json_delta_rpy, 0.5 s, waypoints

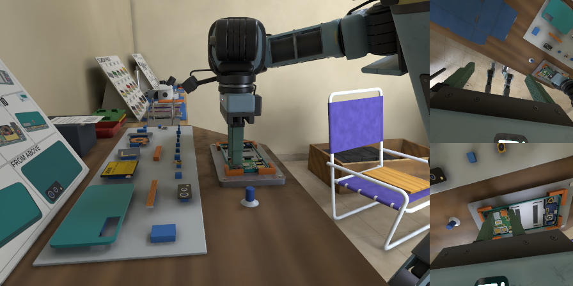R 442 -241 33, 0 0 -100, -26 -97 0, 32. L 500 73 284, 0 0 -100, 0 -100 0, 110. Base. Camera 669 261 226, -33 -90 -30, -94 35 -1

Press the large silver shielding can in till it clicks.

{"right": {"position": {"x": -2.2, "y": -6.3, "z": -1.6}, "rotation": {"roll": 0.1, "pitch": 0.2, "yaw": 0.0}}, "base": {"forward": 0.0, "left": -0.1, "turn_left": 0.0}}
